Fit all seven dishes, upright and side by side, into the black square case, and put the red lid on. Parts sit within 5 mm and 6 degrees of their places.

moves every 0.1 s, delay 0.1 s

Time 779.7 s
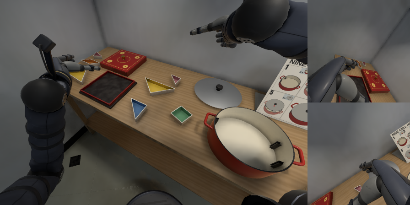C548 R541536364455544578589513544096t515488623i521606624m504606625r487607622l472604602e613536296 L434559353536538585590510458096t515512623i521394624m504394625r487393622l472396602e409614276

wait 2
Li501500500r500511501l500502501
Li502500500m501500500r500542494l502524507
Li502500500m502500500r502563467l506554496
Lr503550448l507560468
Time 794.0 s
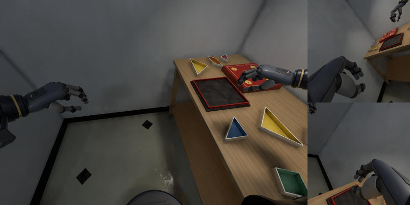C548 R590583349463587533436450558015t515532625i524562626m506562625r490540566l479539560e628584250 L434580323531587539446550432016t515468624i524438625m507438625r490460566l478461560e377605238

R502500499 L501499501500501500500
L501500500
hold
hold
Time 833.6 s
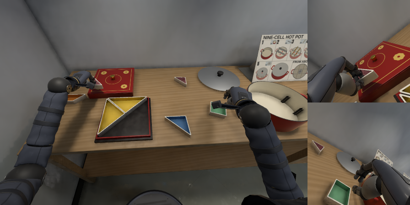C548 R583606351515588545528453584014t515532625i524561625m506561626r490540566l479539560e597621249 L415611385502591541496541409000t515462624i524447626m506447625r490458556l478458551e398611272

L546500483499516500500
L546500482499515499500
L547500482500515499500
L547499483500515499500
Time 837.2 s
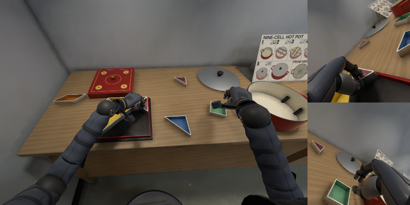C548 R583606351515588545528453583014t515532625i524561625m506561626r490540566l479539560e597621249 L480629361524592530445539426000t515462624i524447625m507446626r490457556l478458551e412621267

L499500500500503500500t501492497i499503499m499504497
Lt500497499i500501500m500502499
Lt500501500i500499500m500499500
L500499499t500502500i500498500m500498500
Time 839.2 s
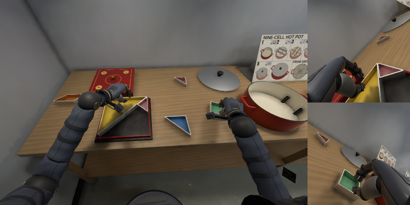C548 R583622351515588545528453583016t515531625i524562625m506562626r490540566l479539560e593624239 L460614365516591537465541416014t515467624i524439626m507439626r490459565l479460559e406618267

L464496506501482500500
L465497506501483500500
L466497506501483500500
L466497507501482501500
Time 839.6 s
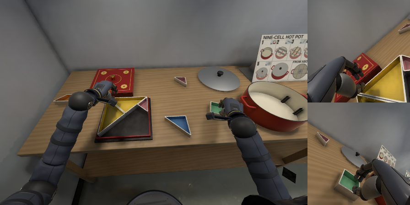C548 R583622351515588545528453583016t515531625i524562625m506562626r490540566l479539560e593624238 L441612368505591542492542410014t515467624i524439626m507439626r490460566l479460559e406620264

L466496507501482501500
L466496506501483501500
L466496506501483501500
L465496507501482501500
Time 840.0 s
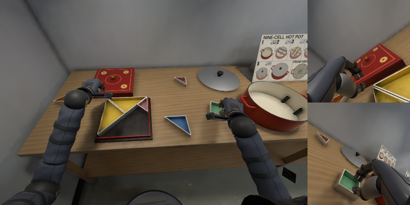C548 R583622351515588545528453583016t515531625i524562625m506562626r490540566l479539560e593624238 L427611371494590543513543411014t515467624i524439626m507439626r490460566l479460559e408620265

L465496507501482501500
L465497507501483501500
L464496507501483501500
L462496508501482501500
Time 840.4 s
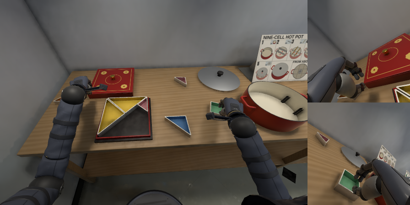C548 R583622351515588545528453583016t515531625i524562625m506562626r490540566l479539560e593624238 L409609374481589541539545419014t515467624i524439626m507439626r490460566l479460559e410619269

L462496508501483501500
L462496508501484501500
L463496507501485501500
L470497506500488501500
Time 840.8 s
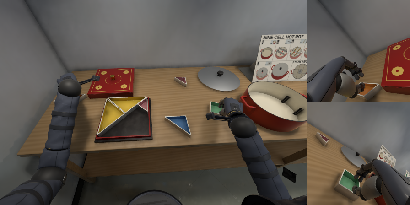C548 R583622351515588545528453583016t515531625i524562625m506562626r490540566l479539560e593624238 L393607377471589536555546431014t515467624i524439626m507439626r490460566l479460559e411617274

L479497504500492501500
L489498502
hold
hold
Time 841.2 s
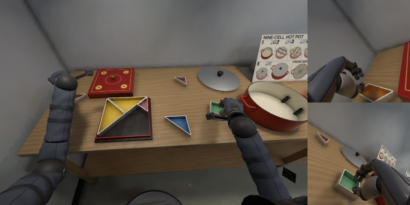C548 R583622351515588545528453583016t515531625i524562625m506562626r490540566l479539560e593624238 L383606379466588532563547438014t515467624i524439626m507439626r490460566l479460559e411614278

hold
R500508500
R500517500
R500519500500500501500
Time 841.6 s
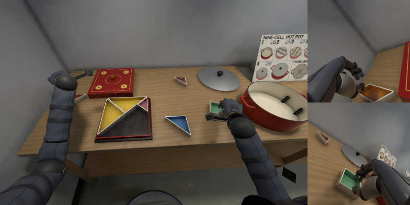C548 R583625351515588544528453584016t515531625i524562625m506562626r490540566l479539560e592624238 L383606379466588532563547438014t515467624i524439626m507439626r490460566l479460559e411614278

R500518500
R500515500
R500510500e500500496
R500505500
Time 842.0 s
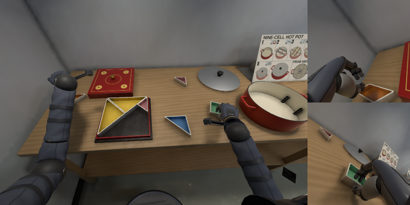C548 R583632351515588544529453584016t515531625i524562625m506562626r490540566l479539560e589625234 L383606379466588532563547438014t515467624i524439626m507439626r490460566l479460559e411614278

hold
hold
Rt500506500i500496500m500495500
Rm500494500
Rt500506500i500495500m500494500
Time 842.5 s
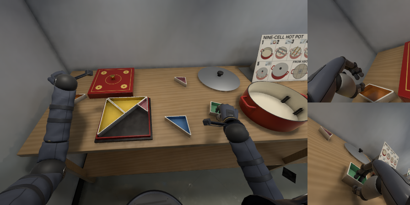C548 R583633351515588545529453583011t515534625i524560625m506560626r490540566l479539560e590625234 L383606379466588532563547438014t515467624i524439626m507439626r490460566l479460559e411614278

Rt500506499i500495500m500494499
Rt500504500i500495500m500494500
Rt500501499i500495500m500499499
Rt500504499i499499500m500498499
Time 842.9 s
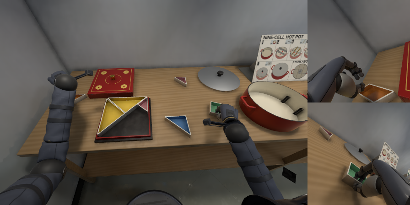C548 R583633351515588545529453584003t515538625i524556626m507555626r490540566l479539560e590625234 L383606379466588532563547438014t515467624i524439626m507439626r490460566l479460559e411614278

Rt501510496i499497498m499496497r500500499l500500499
Rt502515495i498495497m499493497r500500497l501500497
Rt502516494i499494497m499492496
R500499500t502514495r500500497l501501497
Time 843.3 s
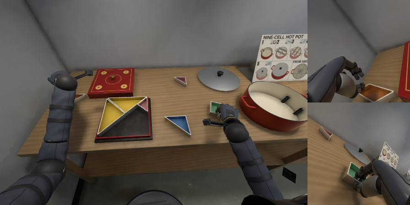C548 R583633351515588544529453584001t515539624i524555625m506555626r490540565l479539558e590625234 L383606379466588532563547438014t515467624i524439626m507439626r490460566l479460559e411614278

R500496500i499493498r500500497l501501497
R500492500r500500497
R500488500t501514495r500500497l500500498
R500483500
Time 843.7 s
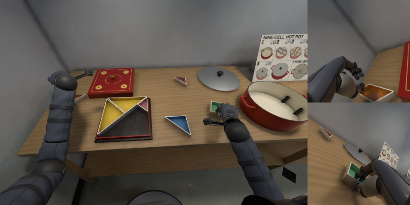C548 R583631351515588544529453584000t515540624i524555625m506554626r490540561l479540555e590625235 L383606379466588532563547438014t515467624i524439626m507439626r490460566l479460559e411614278

R500478500r500501497l500500498
R500476499
R500480499
R500486500r499501499l500501499
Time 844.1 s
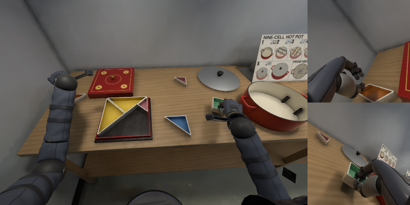C548 R583621351515588544529453584000t515539624i524554625m506554626r491541557l479540552e593624239 L383606379466588532563547438014t515467624i524439626m507439626r490460566l479460559e411614278

R500492500
hold
Rr500501499l500501499
hold
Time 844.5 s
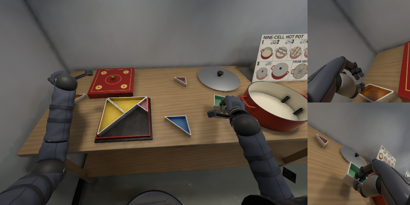C548 R583619351515588544529453584000t515539624i524554625m506554626r490542557l478541552e594623240 L383606379466588532563547438014t515467624i524439626m507439626r490460566l479460559e411614278

R499498500
R499492500500498500500
R497486500500496500500
R487485498500494500500
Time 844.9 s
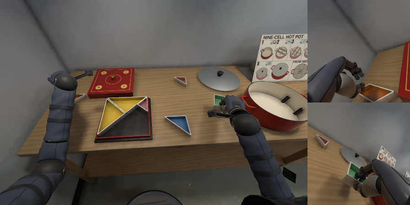C548 R583617351514588544528453584000t515539624i524554625m506554626r490542556l478542551e595623241 L383606379466588532563547438014t515467624i524439626m507439626r490460566l479460559e411614278

R475487497500492500500
R464490497501490500500e502499509
R457494496500487500500e500500509
R453498497500485500500e497501511
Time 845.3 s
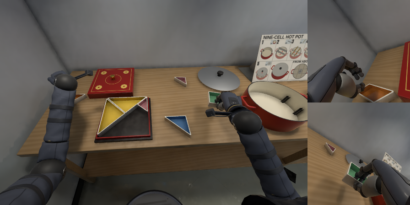C548 R570612350508588546515453587000t515539624i524554625m506554626r490542556l478542551e596622246 L383606379466588532563547438014t515467624i524439626m507439626r490460566l479460559e411614278

R452499499500484500500
R451499499500484500500
R451499497501483501500
R451500495501483501500
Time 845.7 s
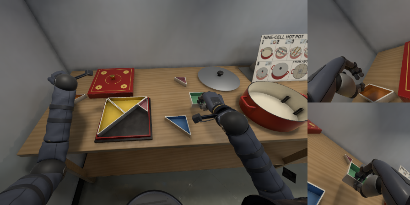C548 R550611349498588547497453588000t515539624i524554625m506554626r490542556l478542551e594622251 L383606379466588532563547438014t515467624i524439626m507439626r490460566l479460559e411614278

R452500493500483500500
R452500492500483500500
R452500493500483501500
R452499494500483501500
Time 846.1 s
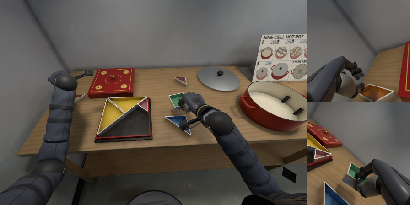C548 R525611346485588544471453583000t515539624i524554625m506554626r490542556l478542551e589624260 L383606379466588532563547438014t515467624i524439626m507439626r490460566l479460559e411614278

R452499495500483501500
R452500495500483501500
R452500496500484501500
R453501496500485501500
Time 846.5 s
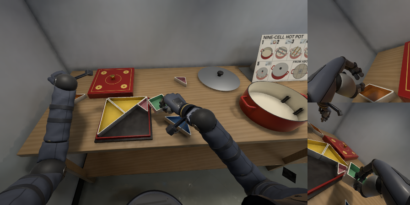C548 R506611344475588540453453575000t515539624i524554625m506554626r490542556l478542551e584624267 L383606379466588532563547438014t515467624i524439626m507439626r490460566l479460559e411614278

R455504497500486500500
R463508497500489500500
R473512498500491501500
R486514499500493501500t501513495i498493497r500501500
